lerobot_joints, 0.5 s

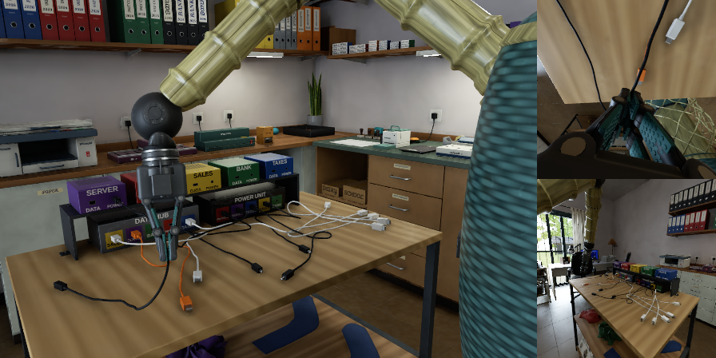R joints 134 3 38 102 -21 -47 87, 648 108 123, -18 16 -97, -68 -73 0, 3. Torso joints 608. Base. Camera 132 565 398, 54 -81 -23, -84 -55 -2
{"j1.pos": 134.3, "j2.pos": 3.2, "j3.pos": 38.4, "j4.pos": 102.1, "j5.pos": -20.9, "j6.pos": -47.3, "j7.pos": 86.5, "grip.pos": 2, "t1.pos": 608.1, "forward.pos": 0.0, "left.pos": 0.0, "turn_left.pos": 0.0}

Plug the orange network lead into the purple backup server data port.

{"j1.pos": 136.1, "j2.pos": 3.0, "j3.pos": 39.8, "j4.pos": 102.6, "j5.pos": -18.5, "j6.pos": -48.0, "j7.pos": 89.0, "grip.pos": 0, "t1.pos": 607.6, "forward.pos": 0.0, "left.pos": 0.0, "turn_left.pos": 0.0}
